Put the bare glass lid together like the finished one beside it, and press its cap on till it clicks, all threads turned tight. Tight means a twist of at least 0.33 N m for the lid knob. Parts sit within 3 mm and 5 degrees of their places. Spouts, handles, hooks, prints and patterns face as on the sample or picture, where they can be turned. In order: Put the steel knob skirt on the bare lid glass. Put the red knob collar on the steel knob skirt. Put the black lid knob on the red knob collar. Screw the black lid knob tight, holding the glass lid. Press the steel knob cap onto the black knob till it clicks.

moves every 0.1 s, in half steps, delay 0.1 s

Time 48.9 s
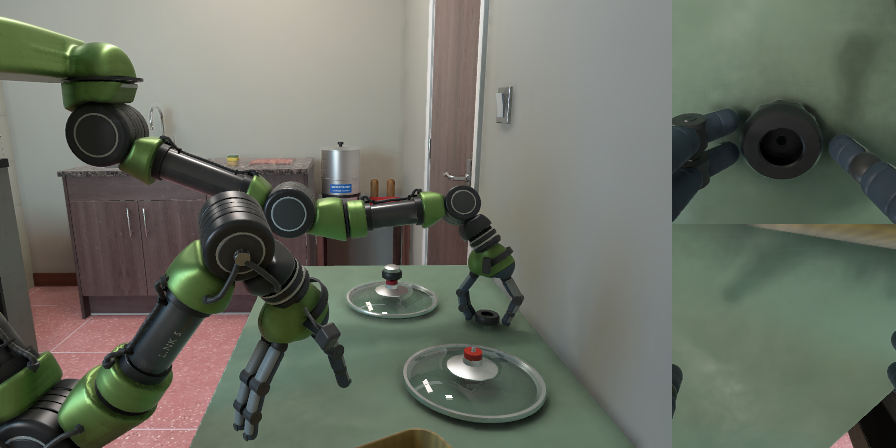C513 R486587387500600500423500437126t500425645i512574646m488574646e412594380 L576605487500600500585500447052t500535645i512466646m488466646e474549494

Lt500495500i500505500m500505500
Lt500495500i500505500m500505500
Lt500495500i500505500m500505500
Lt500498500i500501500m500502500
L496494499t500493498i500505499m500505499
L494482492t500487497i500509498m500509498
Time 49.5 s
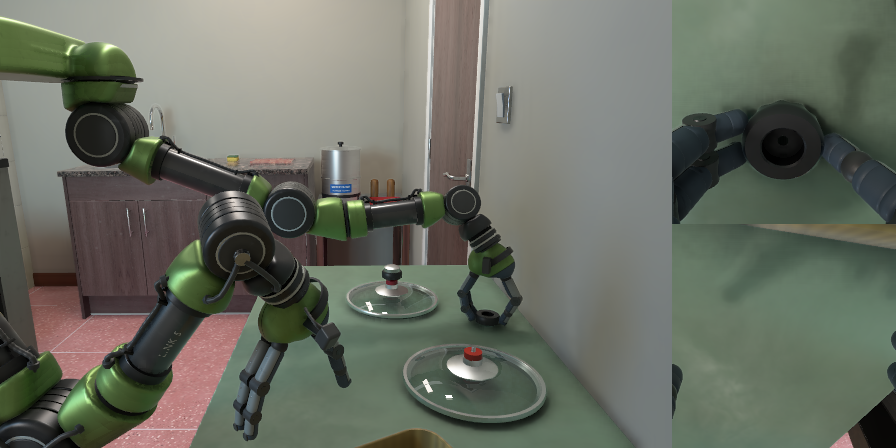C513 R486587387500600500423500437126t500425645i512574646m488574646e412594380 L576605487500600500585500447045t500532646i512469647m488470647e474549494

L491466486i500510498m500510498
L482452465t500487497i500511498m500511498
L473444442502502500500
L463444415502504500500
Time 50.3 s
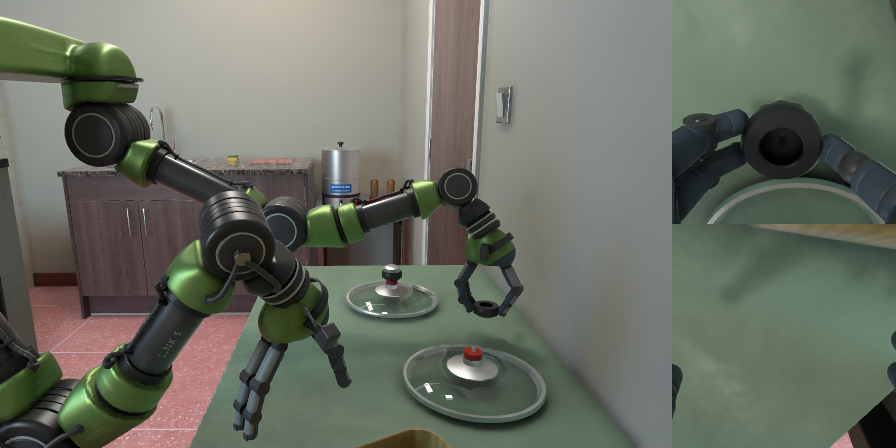C513 R486587387500600500423500437126t500425645i512574646m488574646e412594380 L569593468500600500583500445043t500530645i512470647m488471647e469558484

L445460378500506500500
L445464378500508500500
L447466378500508500500
L450474385500508502500
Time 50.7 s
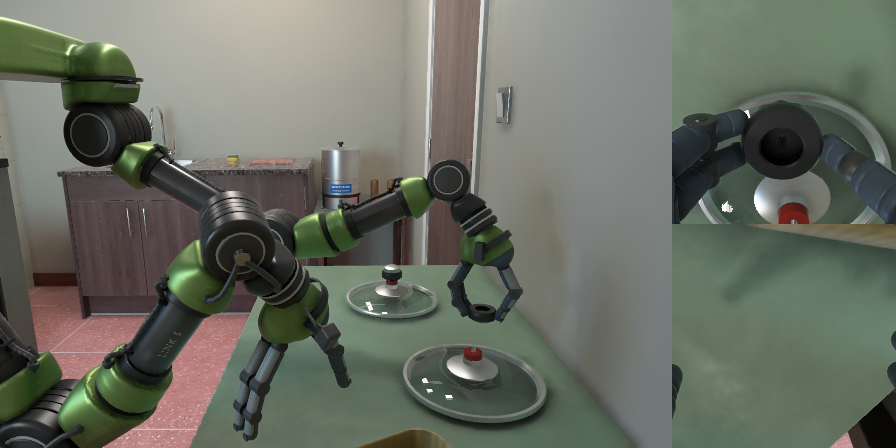C513 R486587387500600500423500437126t500425645i512574646m488574646e412594380 L561587449501600501581500442043t500530645i512470647m488471647e466561475

L455482395500506502500
L464498417
L473510440500504500500
L484512465
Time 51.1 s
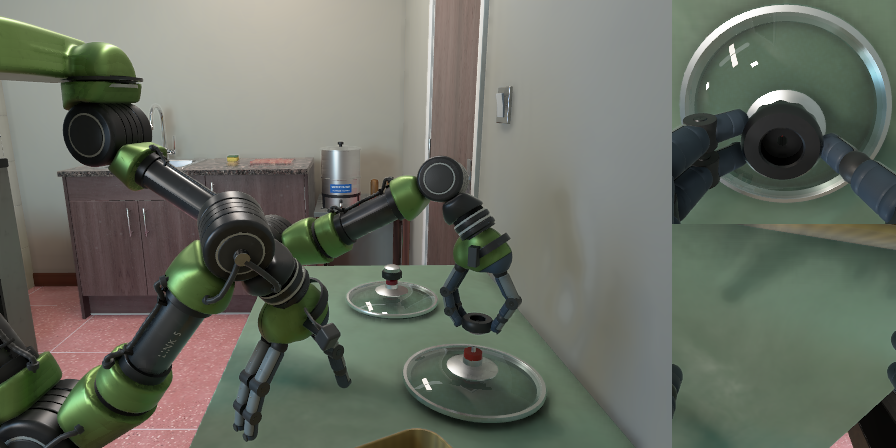C513 R486587387500600500423500437126t500425645i512574646m488574646e412594380 L555585434500600501580500439043t500530645i512470647m488471647e464562468

hold
hold
hold
hold
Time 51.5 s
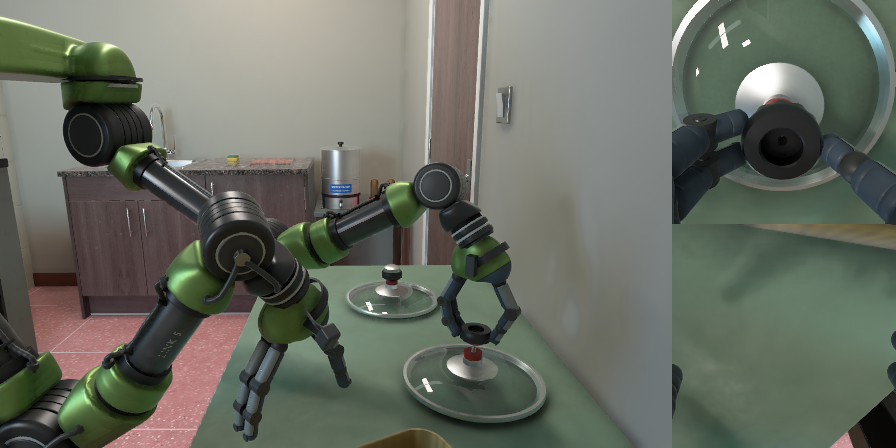C513 R486587387500600500423500437126t500425645i512574646m488574646e412594380 L553586430500600501579500438043t500530645i512470647m488471647e463562467

hold
hold
L498498501
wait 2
L497502505
L496506507
L496510507
L497510505
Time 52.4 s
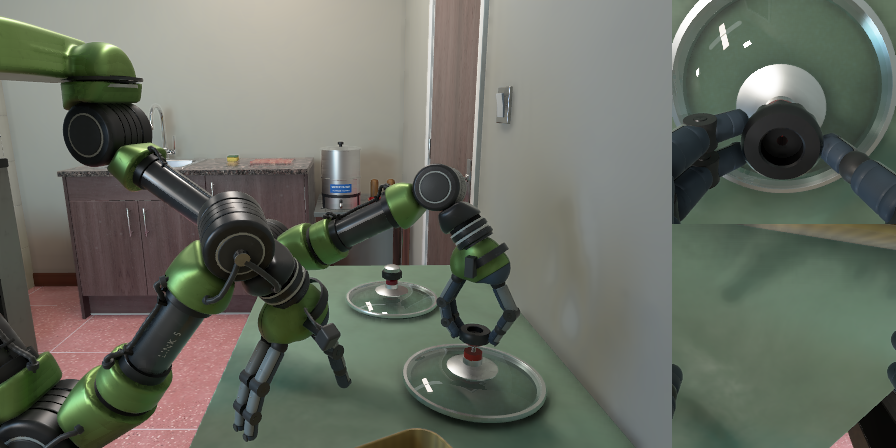C513 R486587387500600500423500437126t500425645i512574646m488574646e412594380 L553587431500600501579500438043t500530645i512470647m488471647e463563467

L497512503
L498514501
hold
hold
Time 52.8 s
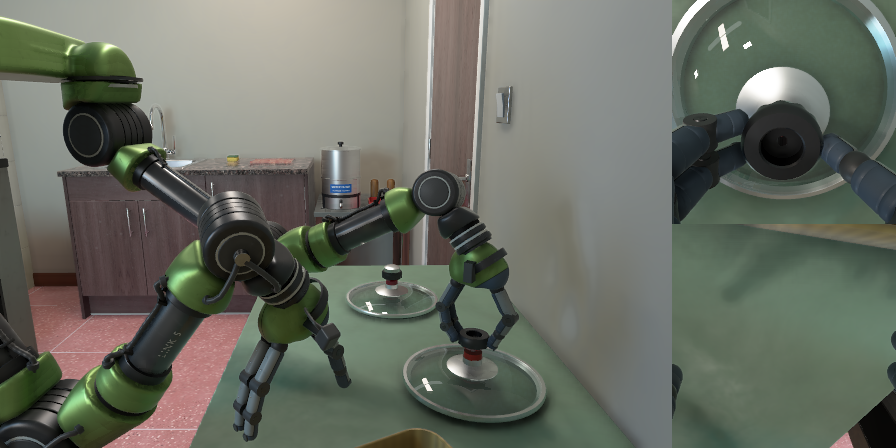C513 R486587387500600500423500437126t500425645i512574646m488574646e412594380 L553590431500600501579500438042t500530645i512470647m488471646e462564467

hold
L498502500500516500500t500484496i500514497m500513497
L498502501500532500500t500474491i500522494m500521494
L491502502500546500500t500468486i500526491m500526491
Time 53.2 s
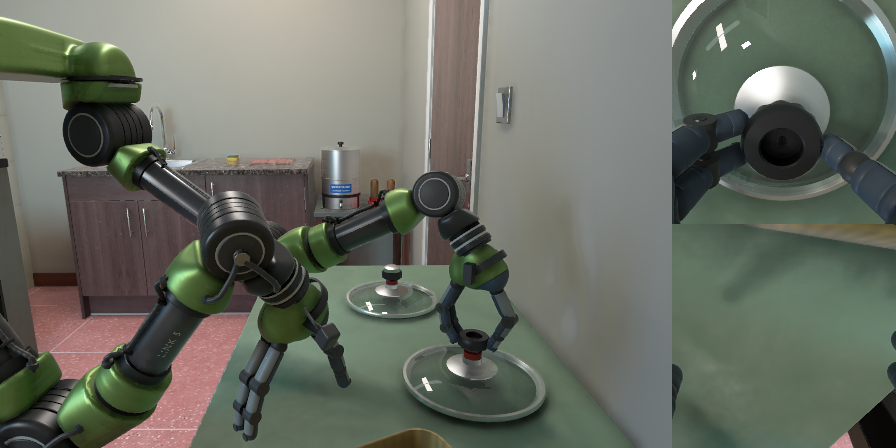C513 R485587387500600500423500437126t500425645i512574646m488574646e412594380 L553590431500600501575500434042t500529645i512470647m488471646e462564468

L481500504498552500500i500527491
L464500506498554500500m500526491
L444500509498552500500t500469487
L427500511500538500500
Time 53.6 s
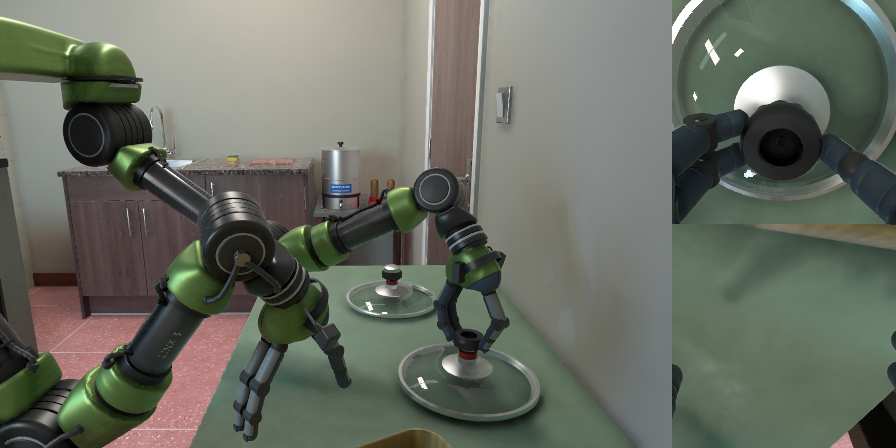C513 R486587387500600500423500437126t500425645i512574646m488574646e412594380 L549590432500600501554500416041t500529644i512470646m488471646e462565470

L412500514
L400500515500510500500
L391502517
L387502518
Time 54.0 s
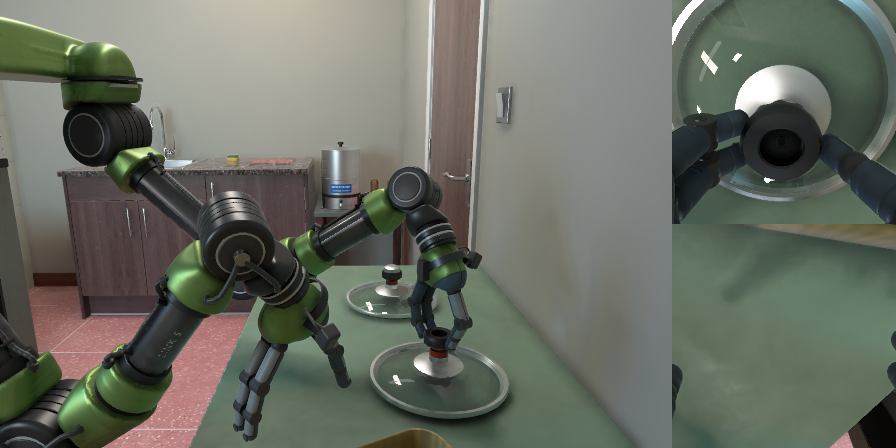C513 R486587387500600500423500437126t500425645i512574646m488574646e412594380 L535590434501600501546500411041t500529644i512470646m488471646e454575472

L387502518
L389502516
L395502516
L406502514
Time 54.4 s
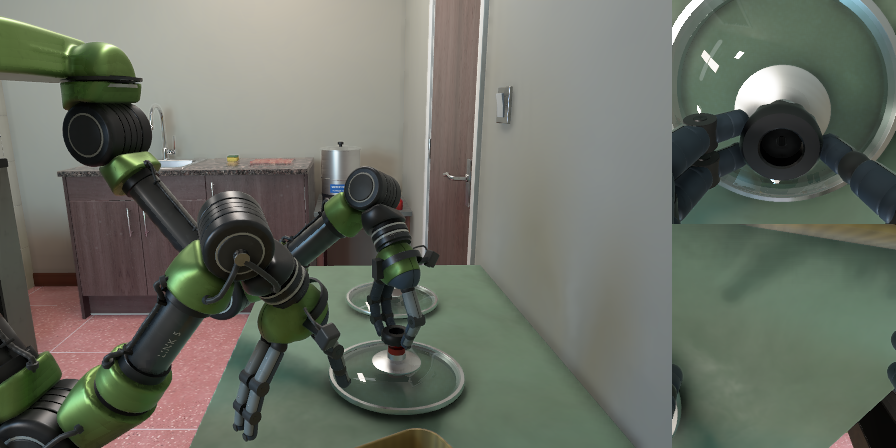C513 R486587387500600500423500437126t500425645i512574646m488574646e412594380 L518590437501600501545500411041t500529644i512470646m488471646e443585474

L419502513
L436502509
L453502507
hold
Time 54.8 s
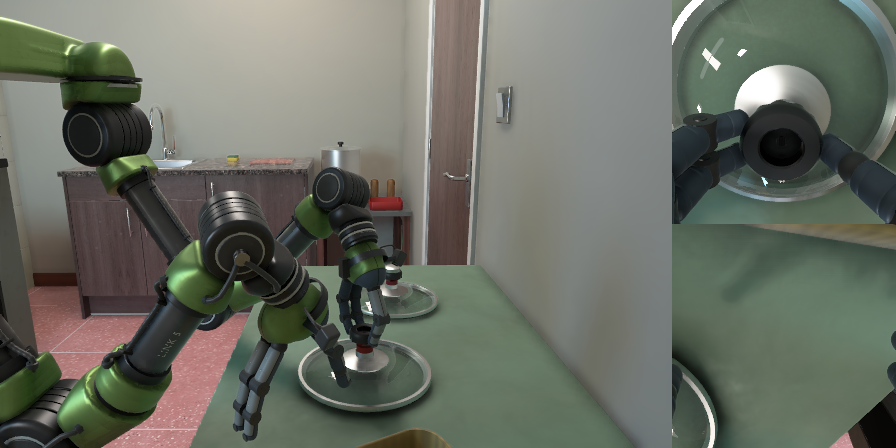C513 R485587387500600500423500437126t500425645i512574646m488574646e412594380 L507590438501600501545500411041t500529644i512470646m488471646e437590475

L485502503
hold
hold
hold
hold
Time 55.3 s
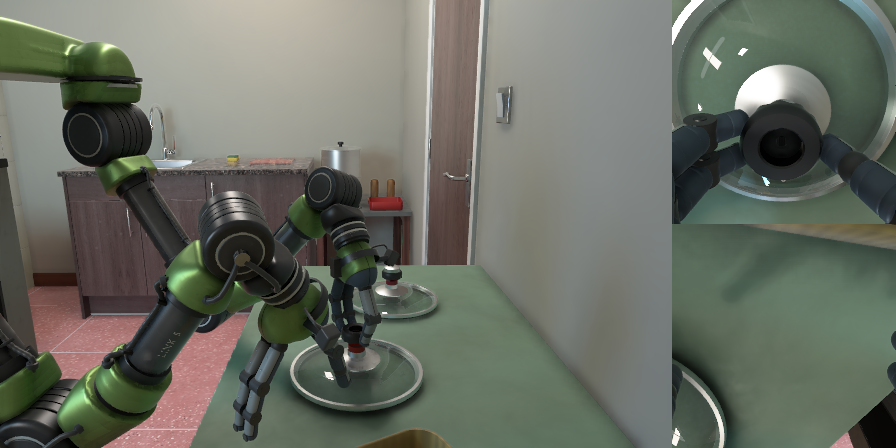C513 R486587387500600500423500437126t500425645i512574646m488574646e412594380 L506590439501600501545501411041t500529644i512470646m488471646e436590475

R498496501
R498494501
R498490501e502490499 Le495496503
R498486500e502486499
R498482500e500480500 L500504500e490488506
R498480500e500478500 Le488486505
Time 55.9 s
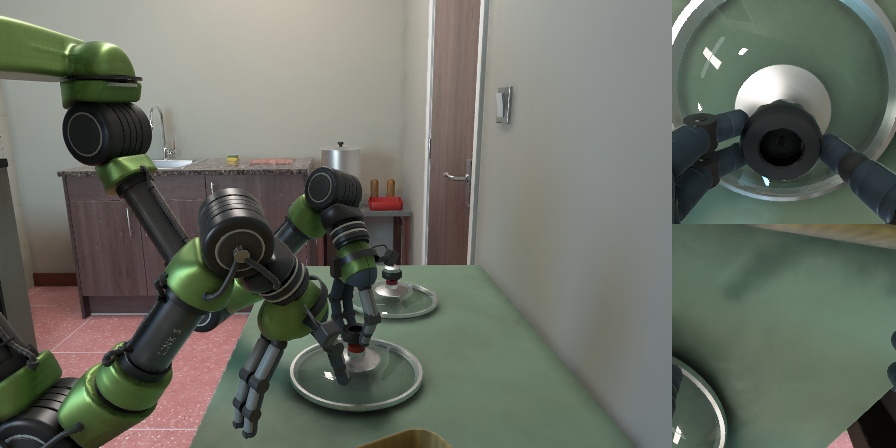C513 R485586387500600500423500437126t500425645i512574646m488574646e412592380 L506590439501600501545501411041t500529644i512470646m488471646e435589476

R498476500e502474500 Le486484507
R500472500e502470500 Le484480506
R500468500e502466500 Le482478508
R500464502e502462500 Le482476508
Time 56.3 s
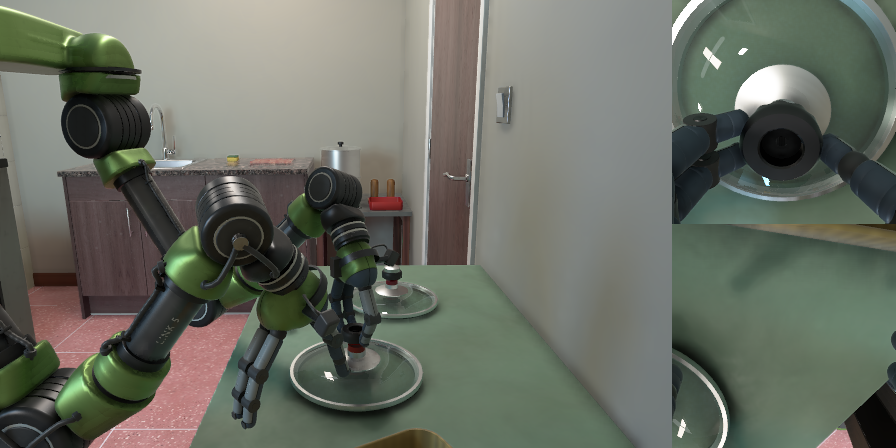C513 R485582387500600500423500437126t500425645i512574646m488574646e412588380 L506590439501600501545501411041t500529644i512470646m488471646e433586476

R498460501e502460500 Le480472507
R498456501e502456500 Le479470509
R498452500e502452500 Le477466509
R498450500e502450499 Le477464509
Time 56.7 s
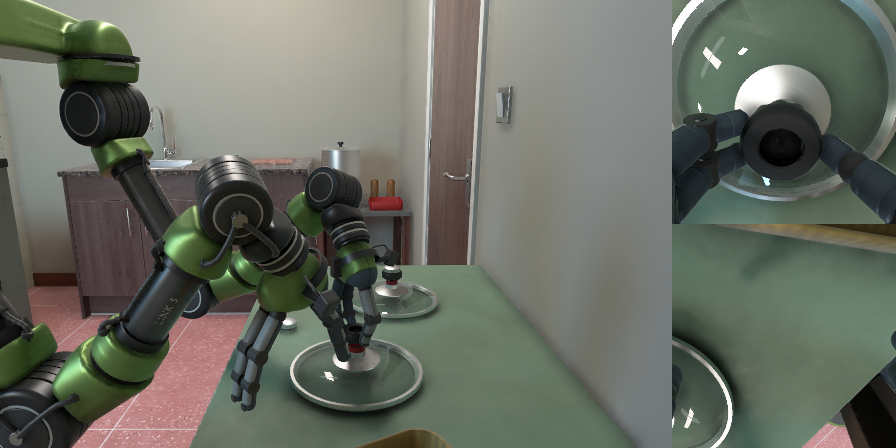C513 R485576387500600500423500437126t500425645i512574646m488574646e412582380 L506590439500600501545501411041t500529644i512470646m488471646e430582478

R498448500e502448499 Le475462508
R498446501e502446499 Le475460508
R498444501e502444499 Le475458508
R500442502e504442499 Le477456509
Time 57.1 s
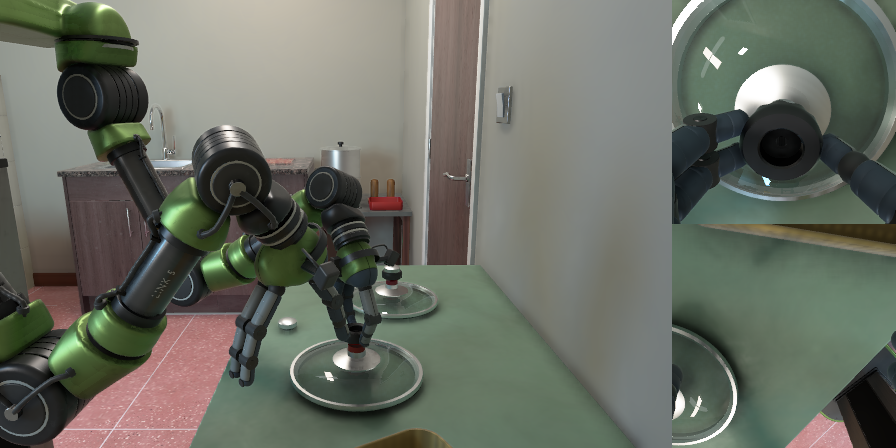C513 R485568387500600500423500437126t500425645i512574646m488574646e412574380 L506590439500600501545501411041t500529644i512470646m488471646e426576479

R500440500e506440499 Le477454509
R500436500e506440499 Lt500469488i500528490e477454509
R498436500e506440499 Le480452507
R498436500e506440499 Le480452507
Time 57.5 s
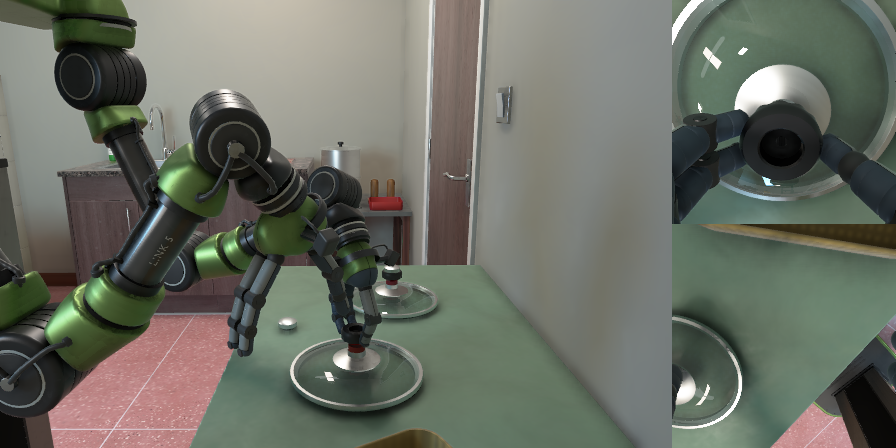C513 R486559387500600500423500437126t500425645i512574646m488574646e413565380 L506590439501600501545501411041t500529645i512471646m488471646e423569480

R498438501e504440499 Le482452508
R498438501e504440499 Le482450506
R498442501e502442500 Le484450506
R498442500e502442499 Le486450507
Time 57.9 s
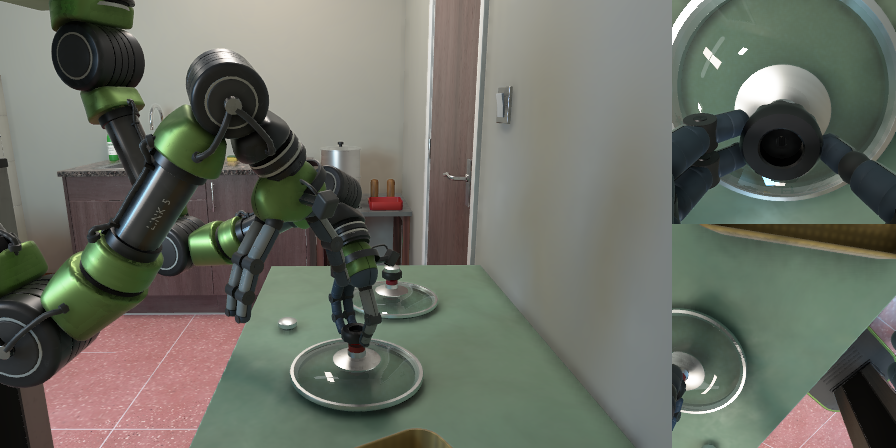C513 R486549387500600500423500437126t500425645i512574646m488574646e413556380 L506590439500600501545501411041t500529645i512471646m488471646e420561481

R498444500e502442499 Le486450505
R498444500e502442499 Le488448505
R498442500e502442500 Le488448505
R498442501e502442500 Le491446504
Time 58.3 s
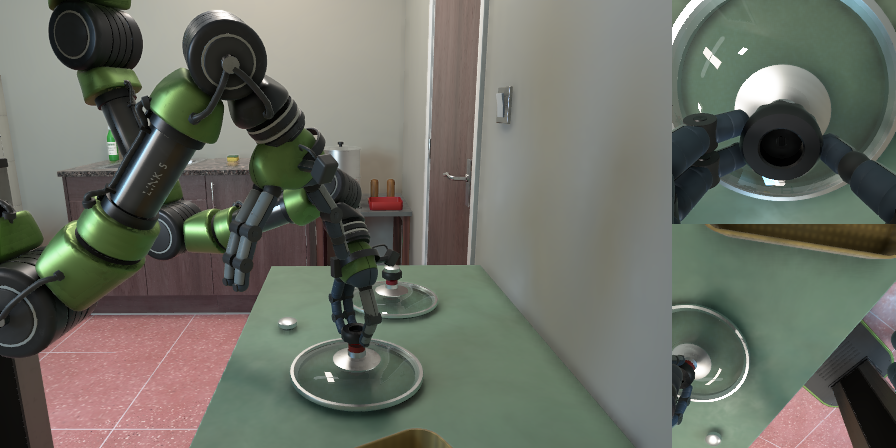C513 R486540387500600500423500437126t500425645i512574646m488574646e413547380 L506590439500600501545501411041t500529645i512471646m488471646e418553482

R498442501e502442500 Le491446504
R498444501e502442500 Le493446502
R500444500e502442500 Le493446502
R500444500e502442499 Le495444503
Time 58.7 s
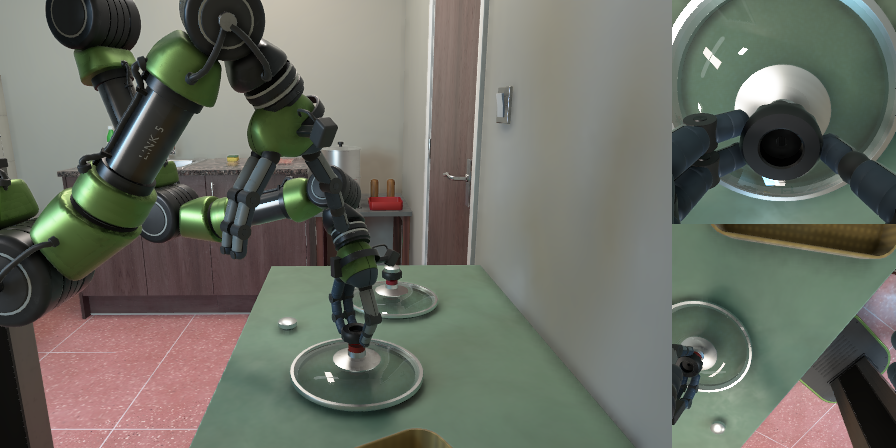C513 R485531387500600500423500437126t500425645i512574646m488574646e413538380 L506590439500600501545501411041t500529645i512471646m488471646e417545482

R498444500e500442500 Le498444501
R498446501e500442500 Le498444501
R498448501e498444500 Le500444500
R498450501e498446500 Le502444500
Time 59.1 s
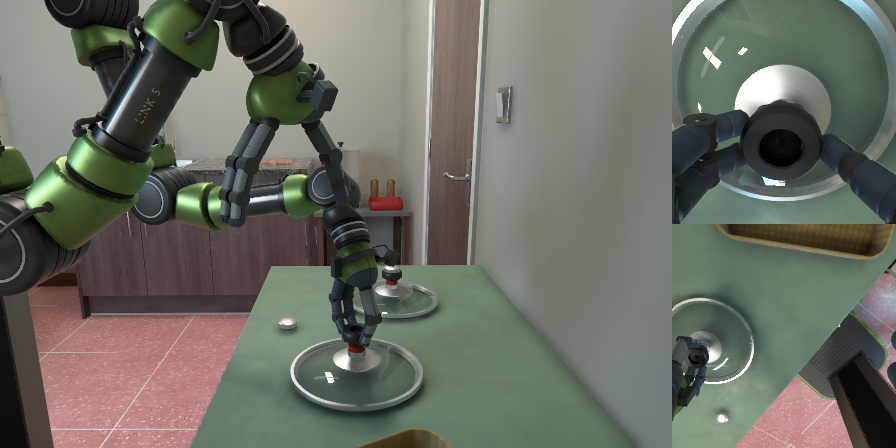C513 R486523387500600500423500437126t500425645i512574646m488574646e413529380 L506590439500600501545501411041t500529645i512471646m488471646e416536482

R498454500e496446499 Le502444499
R498456500e498452500 Le504448499
R498460500e498456500 Le504454499
R498464500e502462500 Le504462499
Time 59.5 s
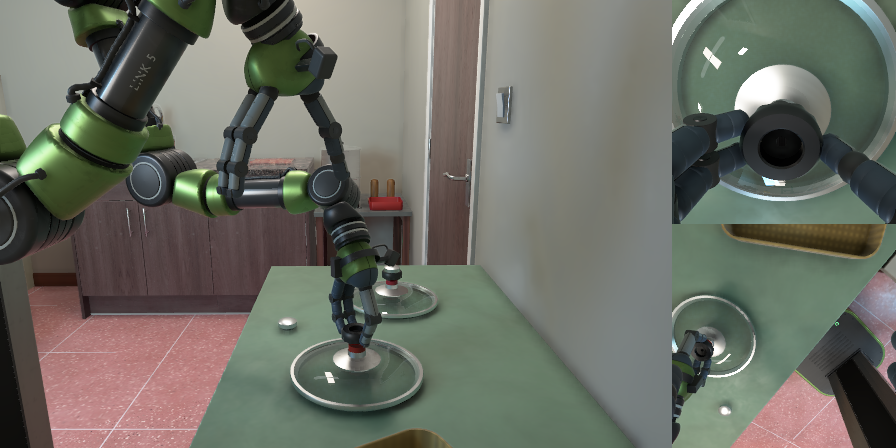C513 R486516387500600500423500437126t500425645i512574646m488574646e412522380 L506590439500600501545501411041t500529645i512471646m488471646e416528482

R498468501e502466500 L498502501e504466499
R498472501e502472499 Le504470499
R498474501e502474499
R498478501e504478499
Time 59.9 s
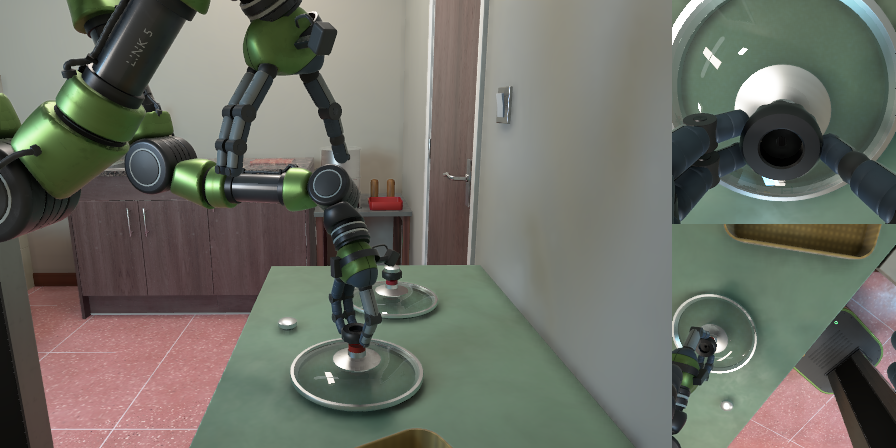C513 R486511387500600500423500437126t500425645i512574646m488574646e412517380 L506590439501600501545500411041t500529645i512471646m488471646e416523482

R498482500e504482499
R498486500e504488499
Re502492499
hold
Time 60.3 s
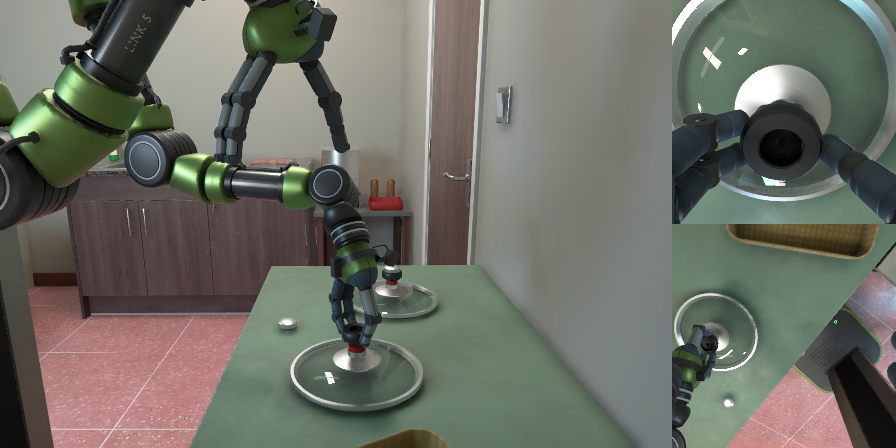C513 R486509387500600500423500437126t500425645i512574646m488574646e412515380 L506590439501600501545500411041t500529645i512471646m488471646e417521482

hold
R498498501
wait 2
R486520505 L498502501500544502500
R475544508 L496502501500586502500
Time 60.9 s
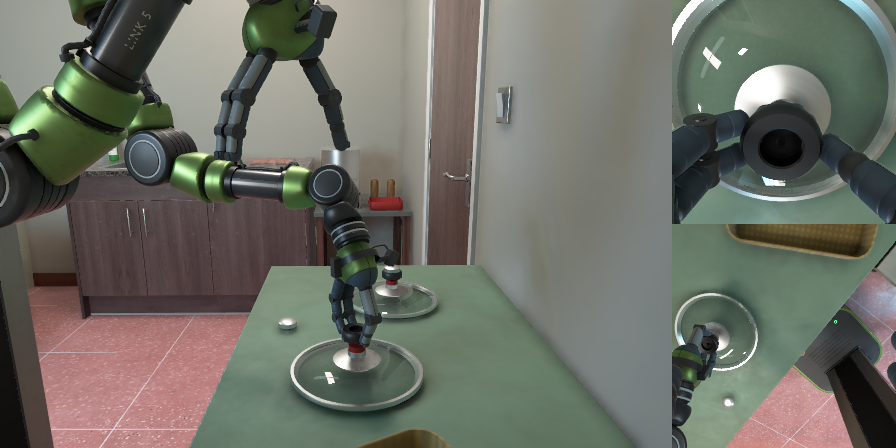C513 R486508387500600500423500437126t500425645i512574646m488574646e412515380 L506590439501600501545500411041t500529645i512471646m488471646e417521482

R464572514 L496502501500624502500
R457590516 L498502500498640500500
R448604520 L498502500498646501500
R443616521 L498502500500648502500
